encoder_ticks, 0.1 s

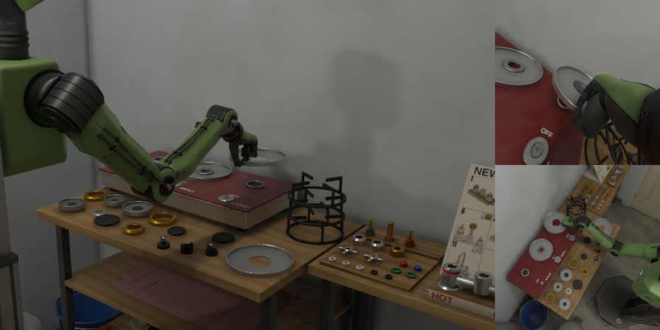R joints 41 -5 78 -72 -5, 712 -101 973, 18 2 -98, 98 12 18, 0, tips 18 39 106, 19 53 108, 6 45 62, -10 43 56. Torso joints 726. Base. Camera -723 -1276 1559, 74 60 -30, 63 -77 2
2515,1991,2938,1230,1987,0,18,39,106,19,53,108,6,45,62,-10,43,56,726,0,0,2048

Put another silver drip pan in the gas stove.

2492,1990,2878,1318,1989,1,23,67,81,26,25,81,6,44,63,-10,43,56,726,0,0,2048
